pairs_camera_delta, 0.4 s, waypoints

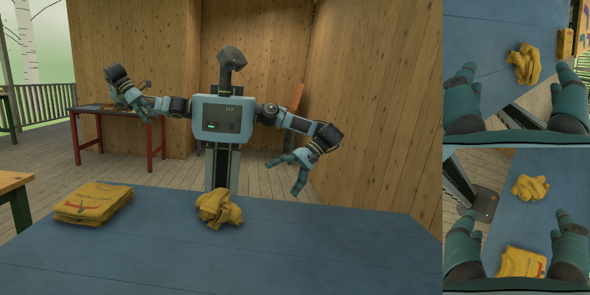R -289 -122 973, 59 79 16, 17 8 -98, 112, tips 19 -66 131, 19 66 131, -19 66 131, -19 -66 131. L 214 109 832, -73 68 8, -68 -73 0, 112, tips 19 66 131, 19 -66 131, -19 -66 131, -19 66 131. Base. Camera 533, 6 -96 -29

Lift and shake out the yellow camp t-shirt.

R: position x=-1 y=+0 z=+0 rotation rx=+0.0 ry=+0.0 rz=-0.1 | L: position x=-145 y=+65 z=+2 rotation rx=+14.3 ry=+8.1 rz=-11.4 | base forward=+0 left=+0 turn_left=+0.0
